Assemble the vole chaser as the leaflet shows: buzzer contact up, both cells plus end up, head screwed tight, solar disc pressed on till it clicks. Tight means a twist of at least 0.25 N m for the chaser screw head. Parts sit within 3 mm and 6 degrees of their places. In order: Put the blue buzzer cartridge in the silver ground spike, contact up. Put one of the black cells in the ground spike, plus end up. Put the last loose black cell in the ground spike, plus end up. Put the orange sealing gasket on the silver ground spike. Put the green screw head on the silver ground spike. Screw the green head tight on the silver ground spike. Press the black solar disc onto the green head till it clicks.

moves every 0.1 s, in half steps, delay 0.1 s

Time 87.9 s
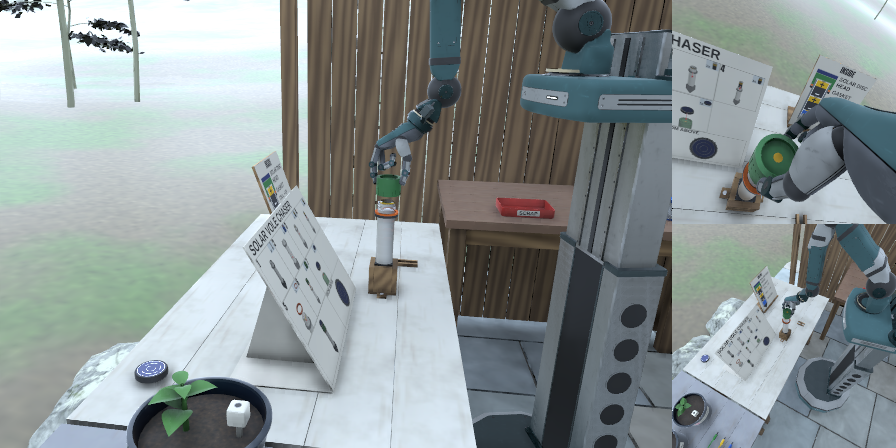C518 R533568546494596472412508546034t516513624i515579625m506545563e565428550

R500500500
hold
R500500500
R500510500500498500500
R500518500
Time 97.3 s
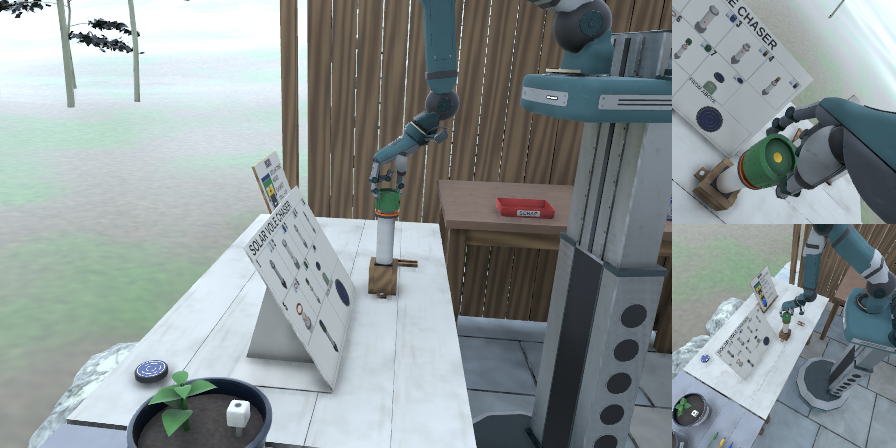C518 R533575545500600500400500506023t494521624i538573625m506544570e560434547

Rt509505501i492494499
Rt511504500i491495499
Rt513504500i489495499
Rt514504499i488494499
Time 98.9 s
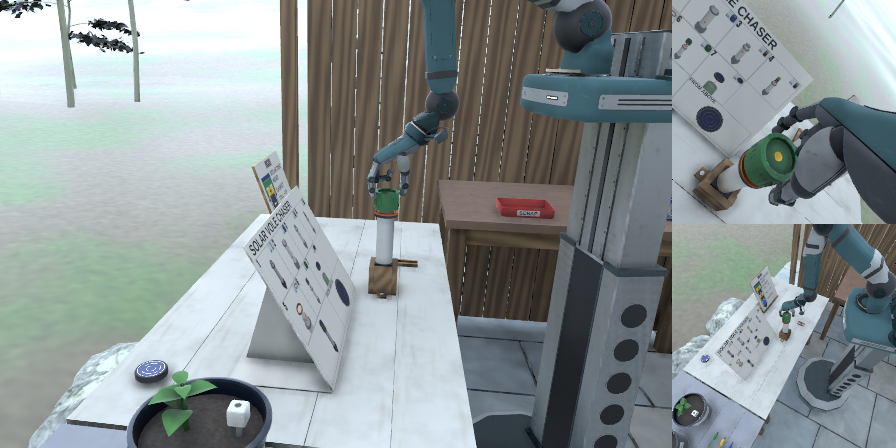C518 R533575545500600500400500506032t493515624i538579626m506544570e560434547

Rt504512501i497489499
Rt507512501i494489499
Rt508507501i494492499
Rt509505501i493493499
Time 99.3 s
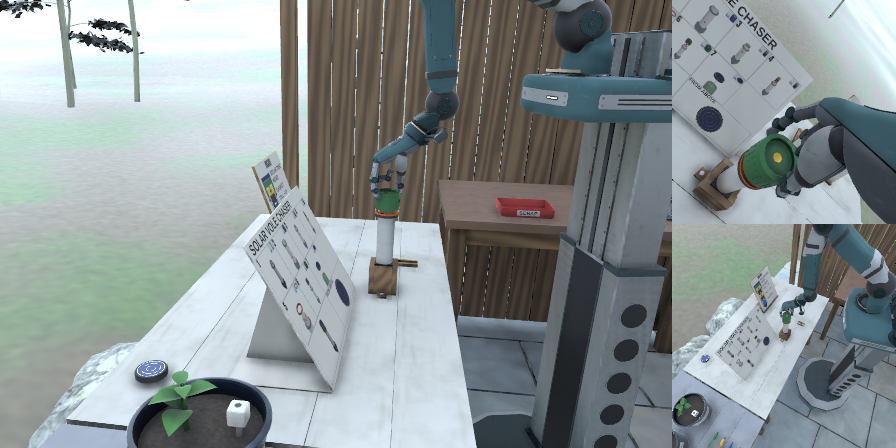C518 R533575545500600500400500506022t494522624i537574625m506544570e560434547

Rt510504500i491494499
Rt512503500i489495499
Rt514504499i488495498
R501500502t515505499i487494499
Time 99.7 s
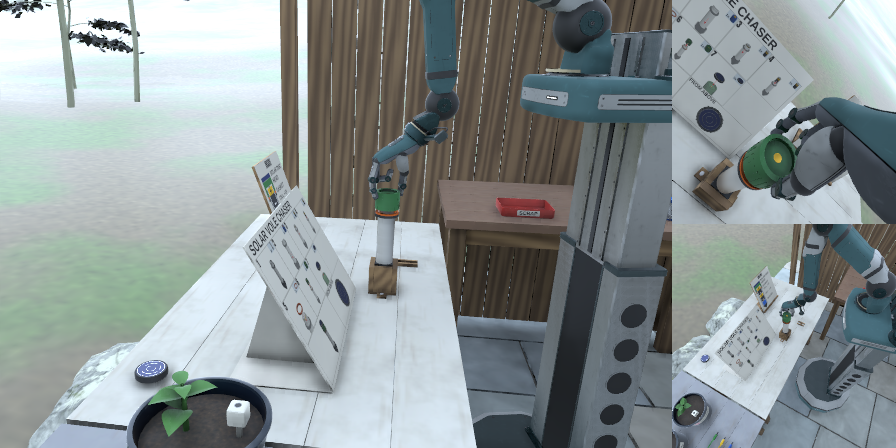C518 R533575545500600500400500506030t502516625i528578626m506544570e560435547

Rt515507499i488493499
Rt513509499i490492499
Rt510509499i494490499
Rt504498500i496501500
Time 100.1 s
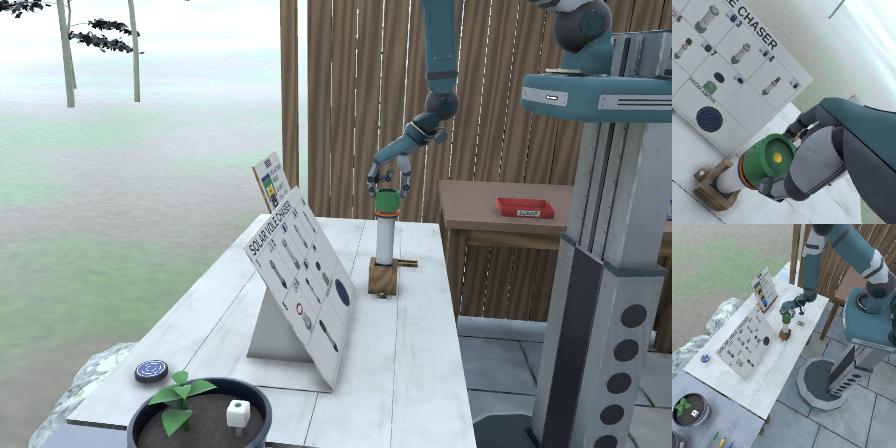C518 R533575545500600500400500506034t517514625i514581625m506544570e560435547

Rt502495499i498504500
Rt499495500i500504500
Rt492497500i508502500
Rt482502500i518498500
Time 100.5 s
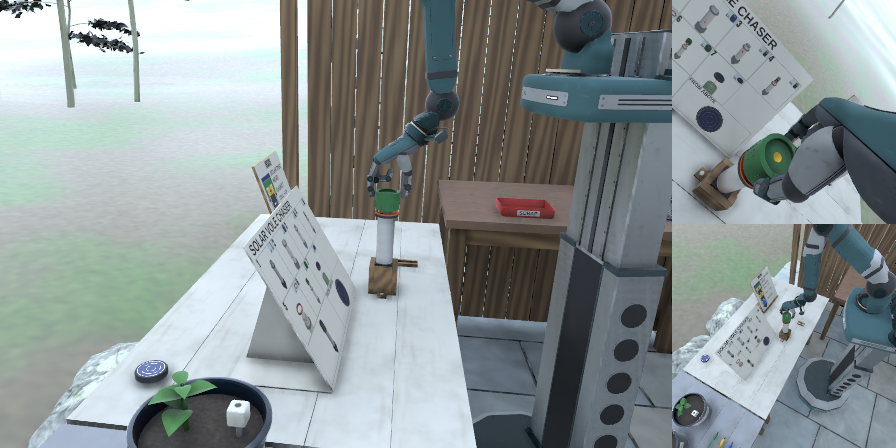C518 R533575545500600500400500506041t516509624i515585625m506544570e560435548

Rt476507500i523493500
Rt480510499i519491500
Rt491510500i509491500
Rt501512500i499490499
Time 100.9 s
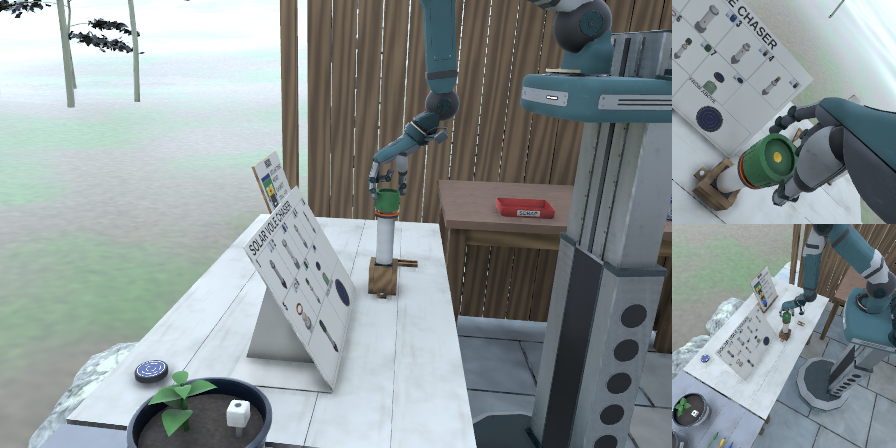C518 R533575545500600500400500506028t492517624i539577626m506544570e560435548

Rt506512501i494489499
Rt508507501
Rt508506501i494493499
Rt510504501i493494499
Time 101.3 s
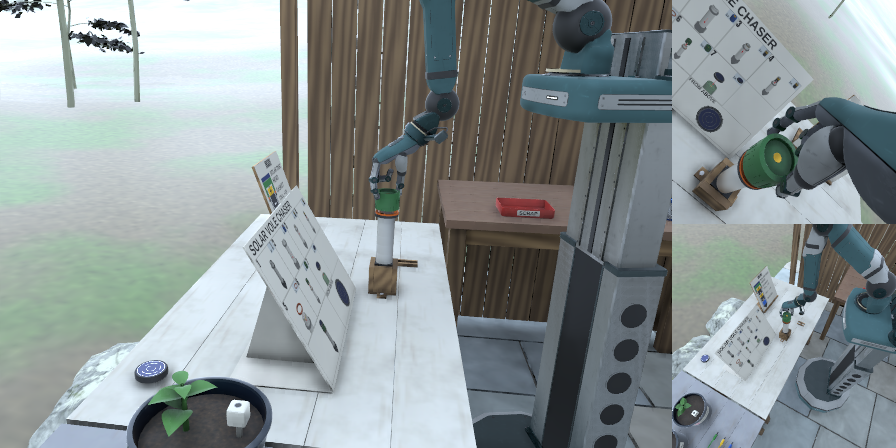C518 R533575545500600500400500506023t495521624i537574625m506544570e560435548

Rt511504500i490495499
Rt514504500i489495499
Rt515505499i488494499
Rt515506499i487493499
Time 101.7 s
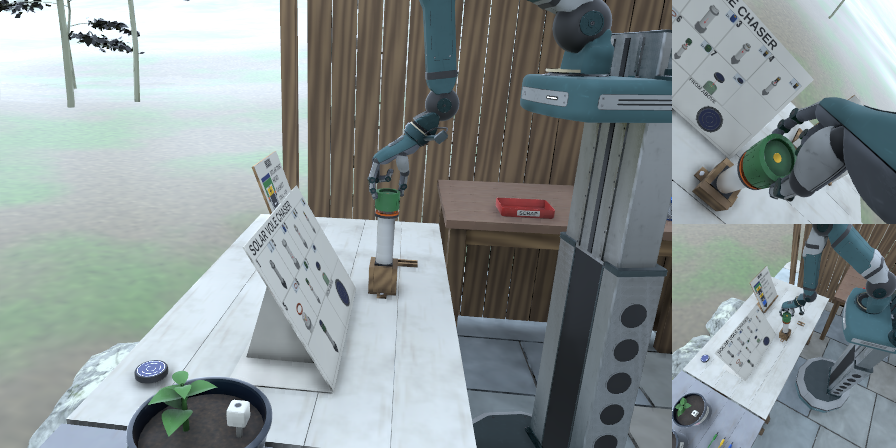C518 R533575545500600500400500506031t504515625i527579626m506544570e560435547

Rt514508499i489492499
Rt512509499i492491499
Rt506500500i495500500
Rt503497499i497503500
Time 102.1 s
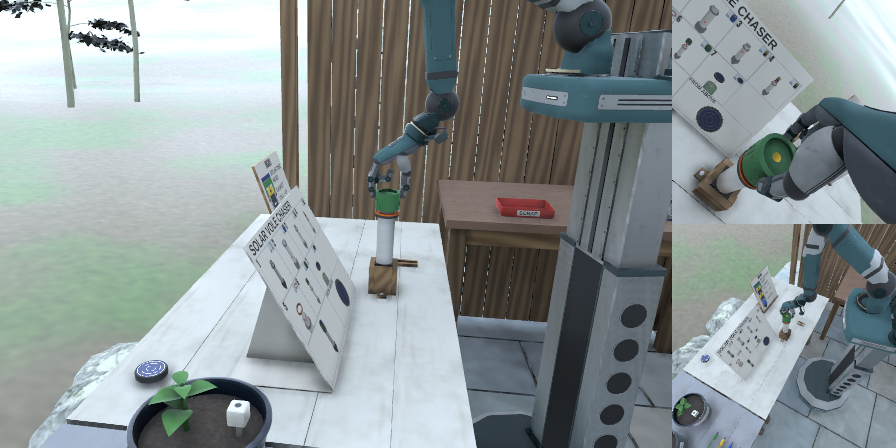C518 R533575545500600500400500506035t518513625i514581625m506544570e560435547

R500500500t501495499i498504500
Rt495496500i504503500
Rt485499500i514500500
Rt477505500i522495500
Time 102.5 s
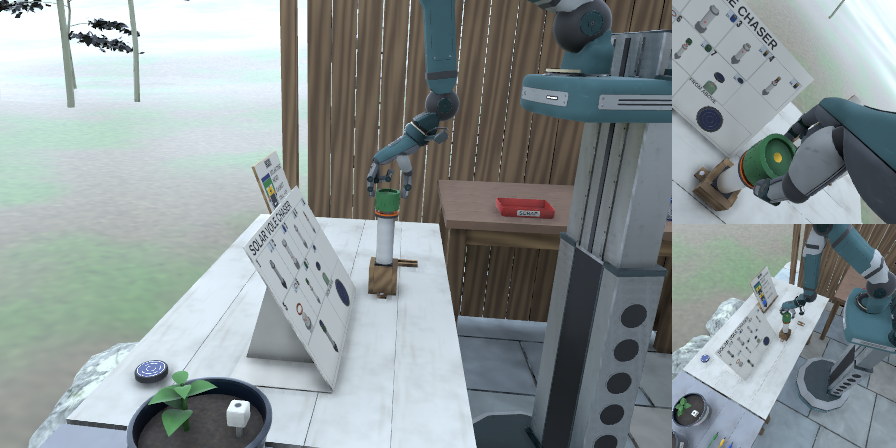C518 R533575545500600500400500506041t513508624i518585626m506544570e560435547

Rt478509499i522491500
Rt486510499i513491499
Rt497511500i503490499
Rt505512501i496489499
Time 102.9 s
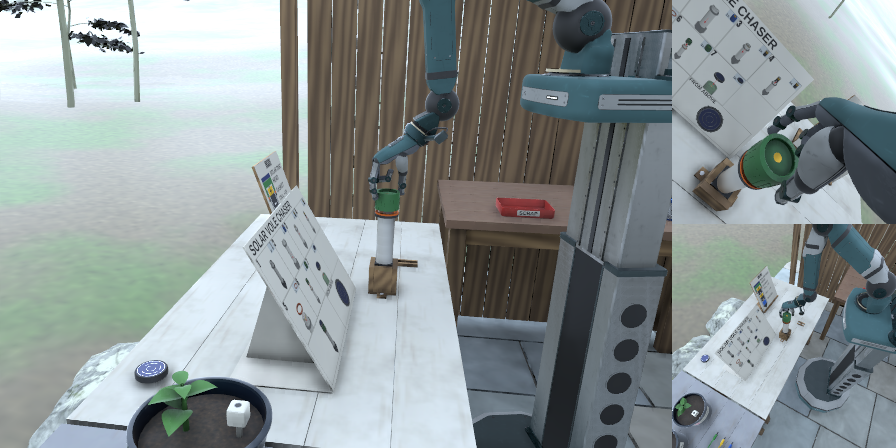C518 R533575545500600500400500506026t491518624i539575625m506544570e560435547

Rt507511501i494490499
Rt508507501i494493499
Rt509505501i493494499
Rt511504500i491495499
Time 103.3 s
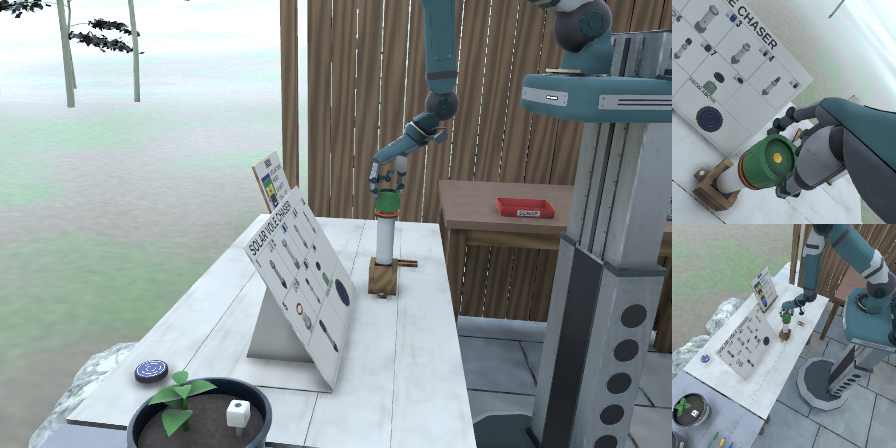C518 R533575545500600500400500506024t495520624i536574625m506544570e560435547

Rt513504500i489495499
Rt515504499i488495499
Rt516506499i488494499
R501500502t515507499i489492499
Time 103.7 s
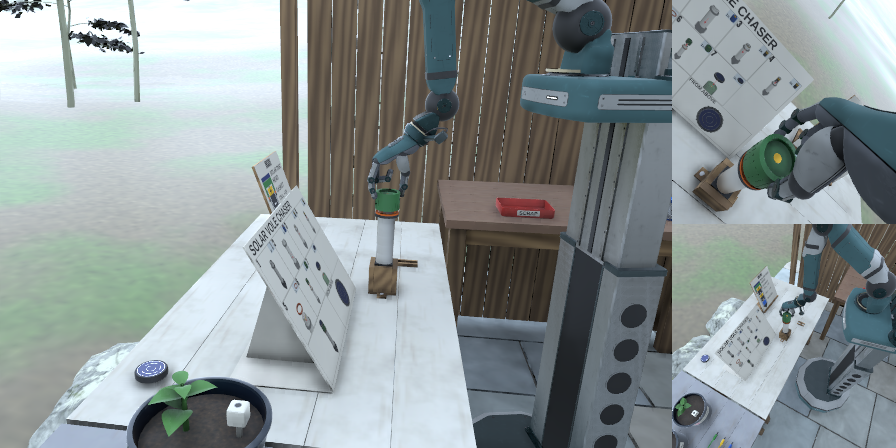C518 R532576545500600500400500506033t507514624i524580625m506544570e560435547

Rt513509499i491491499
Rt509510499i494490499
Rt504498500i496502500
Rt502495500i498505500
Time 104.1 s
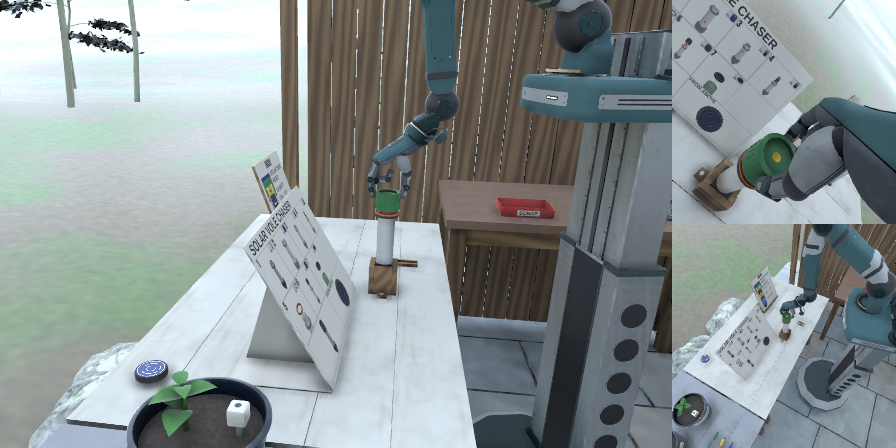C518 R533576545500600500400500506035t518513624i513581625m506544570e560435547

Rt498495500i501504500
Rt489498500i510502500
Rt480503500i520497500
Rt476508499i523492500
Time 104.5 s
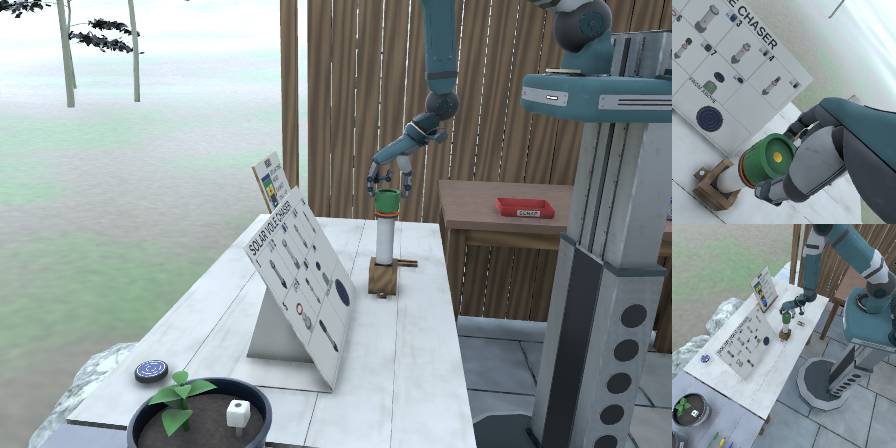C518 R533575545500600500400500506040t508509625i523585625m506544570e560435548

Rt482510499i517491500
Rt493510500i507490500
Rt502512501i498489500
Rt507512501i494489499
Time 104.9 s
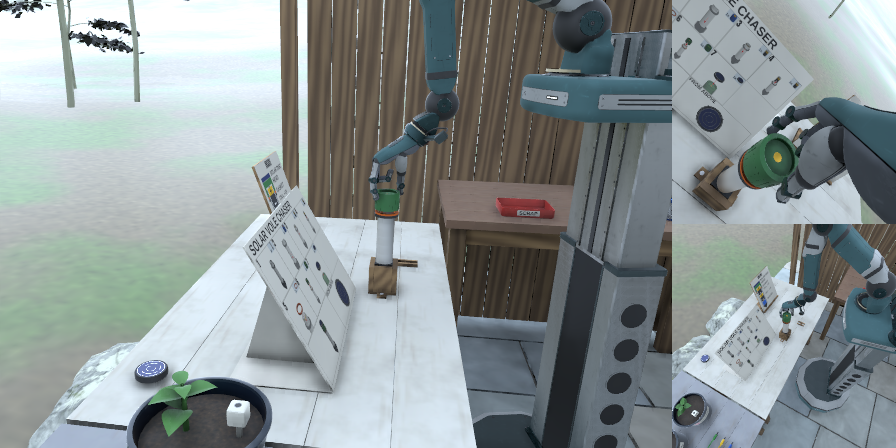C518 R533575545500600500400500506024t492520624i538574626m506544570e560435548

Rt508508501i494492499
Rt509506501i493493499
Rt511504501i492494499
Rt513504500i490495499
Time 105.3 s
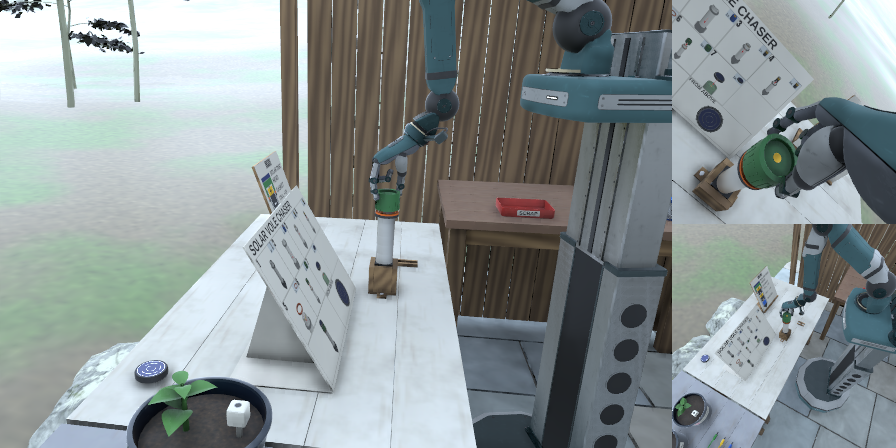C518 R532576545500600500400500506025t496519625i535575626m506544570e560435547

Rt514504499i488495498
Rt515505499i487494499
Rt515507499i488493499
Rt513508499i489492499
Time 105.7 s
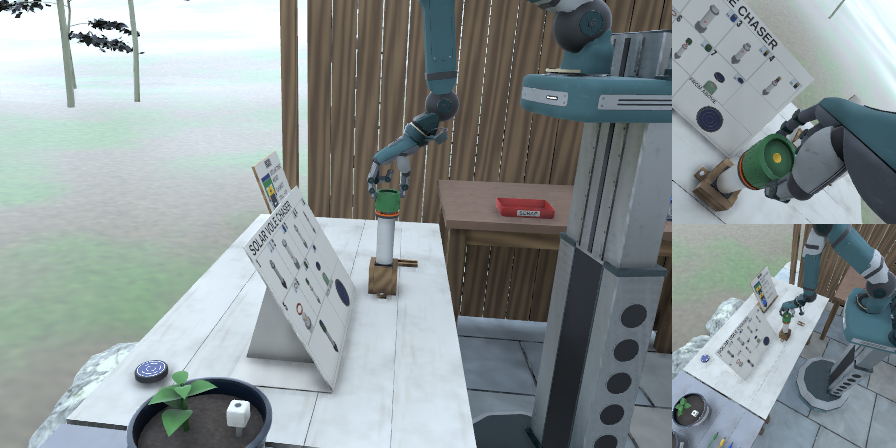C518 R532576545500600500400500506034t510514625i521580626m506544570e560435547

Rt511509499
Rt504499500i495500500
Rt502496499i498503500
Rt500495499i500504500
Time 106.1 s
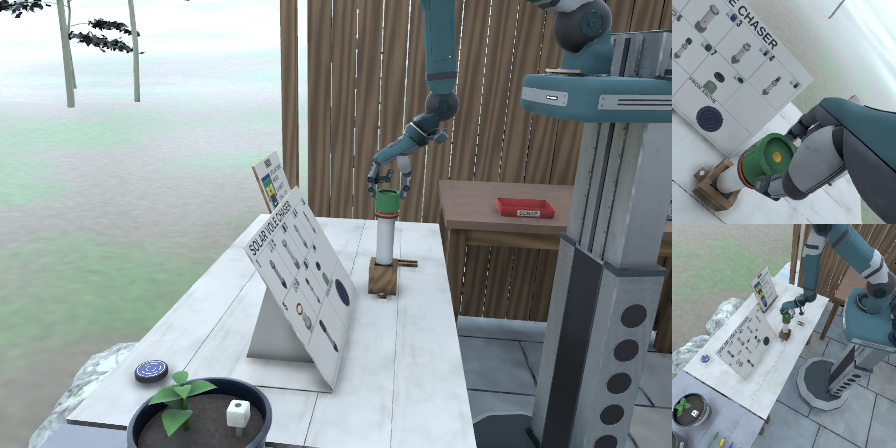C518 R533576545500600500400500506037t518512625i513582625m506544570e560435547

R500500500t493496500i506503500
Rt484500500i516500500
Rt476506500i522494500
Rt479509499i521491500
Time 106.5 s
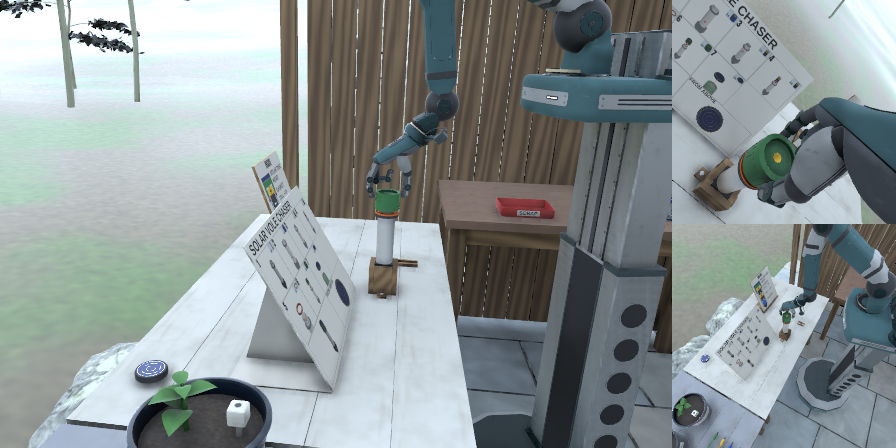C518 R532576545500600500400500506039t503510624i528584626m506544570e560435547

Rt488510500i511490500
Rt499512500i501490499
Rt506513501i495489499
Rt508509501i494491499
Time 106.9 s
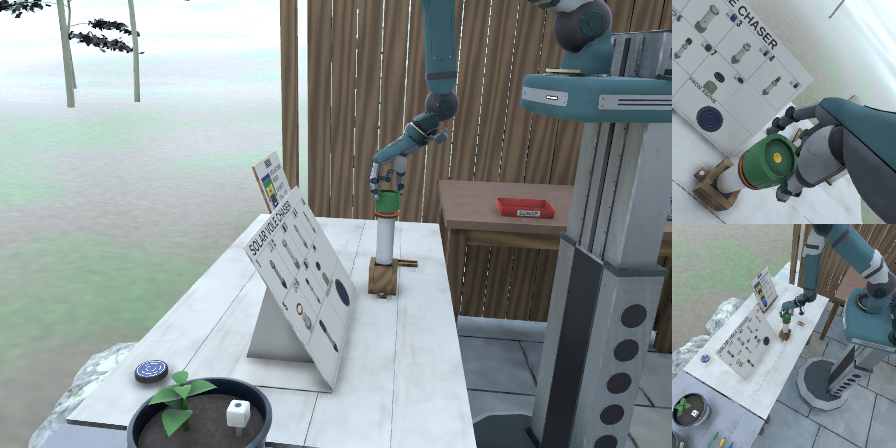C518 R533576545500600500400500506023t492521624i538574625m506544570e560435547

Rt509506501i494493499
R501500502t509505501i492493499
R501500502t511504500i491494499
Rt513504500i489495499
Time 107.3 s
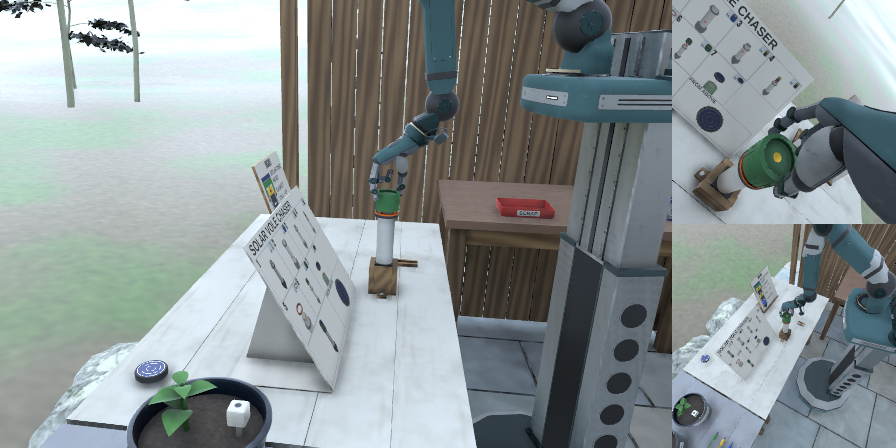C518 R532576545500600500400500506026t498519625i534576626m506544570e560435547

Rt515504499i488494499
Rt515506499i487494499
Rt514507499i489492499
Rt512509499i491491499
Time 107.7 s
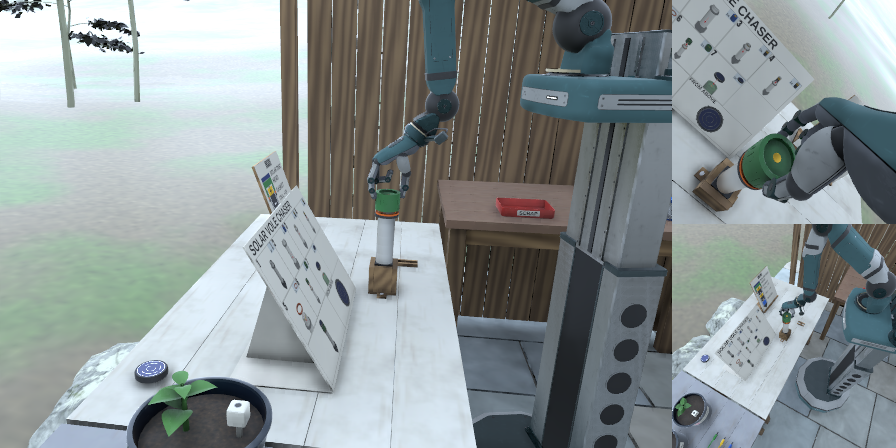C518 R533576545500600500400500506034t512514625i519580626m506544570e560435547

Rt506500500i494500500
Rt503497499i496503500
Rt501495499i498504500
Rt497496500i503503500
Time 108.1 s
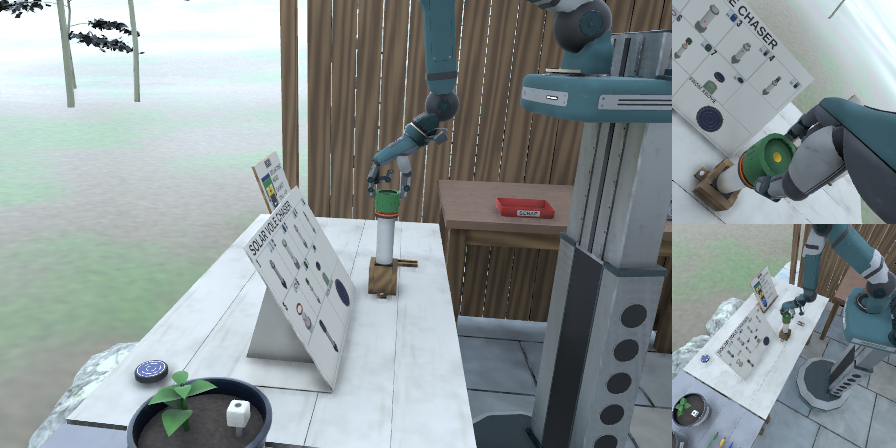C518 R533576545500600500400500506038t518511624i513583625m506544570e560435547

Rt487498500i512501500
Rt478504500i521496500
Rt477508499i523492499
Rt484510499i515491499
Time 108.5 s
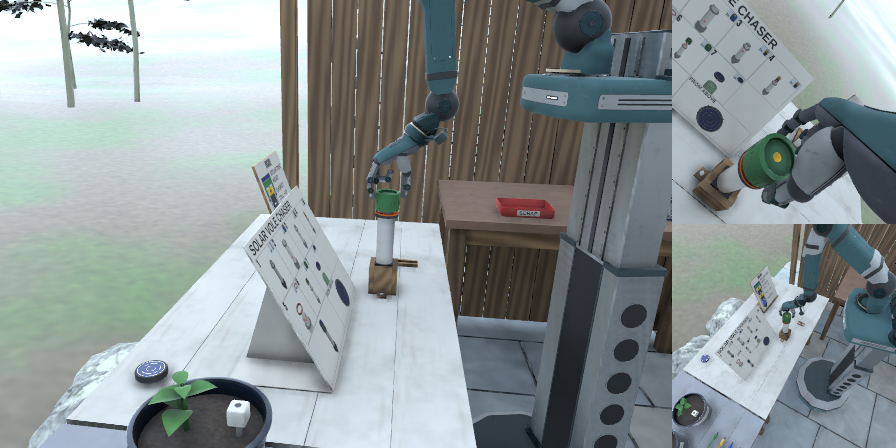C518 R533576545500600500400500506036t498512624i533581626m506544570e560435548

Rt495511500i504490499
Rt503512501i496489500
Rt507512501i494489499
Rt508507501i495493499
